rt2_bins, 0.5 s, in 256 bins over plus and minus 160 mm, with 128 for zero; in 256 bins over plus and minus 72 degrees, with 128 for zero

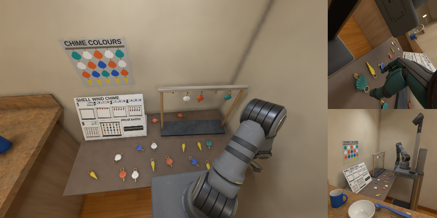R 238 -201 80, 22 1 -98, 0 100 0, 33, tips 13 8 105, 13 71 106, 5 36 63. Base. Head -7 49. Camera 17 148 818, 66 -8 -75, -12 -99 0

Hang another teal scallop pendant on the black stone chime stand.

0 126 127 119 128 130 128 150 128 128 128 128 128 128 128 128 128 128 128 128 128 128
